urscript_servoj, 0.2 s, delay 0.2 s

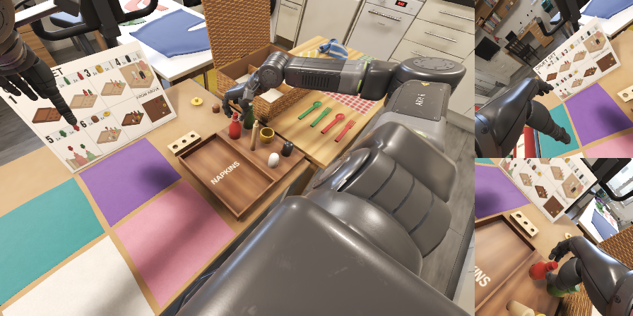R joints 16 87 -26 104 80 -42 6, 436 -453 129, 0 0 -100, 98 21 0, 28, tips 14 27 124, 24 68 125, 6 71 125, -10 42 58, -22 41 52. L joints 87 1 -57 83 41 -108 61, 532 -53 344, -1 0 -100, -100 0 1, 96, tips 15 12 123, 21 -106 124, 4 -106 125, -13 -107 122, -28 -104 102. Torso joints 290. Base. Head -46 52. Camera 65 -58 612, 40 -44 -80, -72 -70 3
servoj([0.2821, 1.5163, -0.4575, 1.8226, 1.3999, -0.7313, 0.0988]) # right
rq_move(181) # right
set_thumb([0.014, 0.027, 0.124]) # right
set_index([0.024, 0.068, 0.125]) # right
set_middle([0.006, 0.071, 0.125]) # right
set_ring([-0.010, 0.042, 0.058]) # right
set_little([-0.022, 0.041, 0.052]) # right
servoj([1.5137, 0.0240, -1.0009, 1.4496, 0.7207, -1.8763, 1.0605]) # left
rq_move(0) # left
set_thumb([0.015, 0.012, 0.123]) # left
set_index([0.021, -0.106, 0.124]) # left
set_middle([0.004, -0.106, 0.125]) # left
set_ring([-0.013, -0.107, 0.122]) # left
set_little([-0.028, -0.104, 0.102]) # left
set_torso([0.290])
set_base([0.000, 0.000, 0.0000])
set_head([-0.8010, 0.8995])

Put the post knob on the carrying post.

servoj([0.2917, 1.5269, -0.4486, 1.8305, 1.4129, -0.7473, 0.1005]) # right
rq_move(138) # right
set_thumb([0.015, 0.017, 0.125]) # right
set_index([0.024, 0.077, 0.126]) # right
set_middle([0.006, 0.077, 0.125]) # right
set_ring([-0.010, 0.041, 0.065]) # right
set_little([-0.021, 0.040, 0.059]) # right
servoj([1.5129, 0.0243, -1.0011, 1.4501, 0.7205, -1.8760, 1.0607]) # left
